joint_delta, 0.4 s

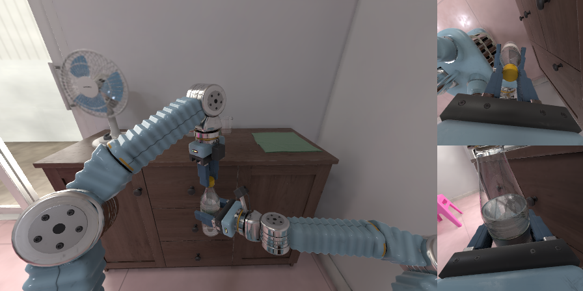R joints -125 -48 -81 139 45 -25 80, 440 31 702, 55 81 -19, 83 -56 1, 65. L joints -17 31 45 58 -34 114 -76, 430 16 830, 0 -1 -100, 80 -61 0, 30. Torso joints 162. Camera 65 -3 1100, 91 -2 -41, -2 -100 0

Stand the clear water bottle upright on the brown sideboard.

R503499501499501509497490 L505505514500490506414470
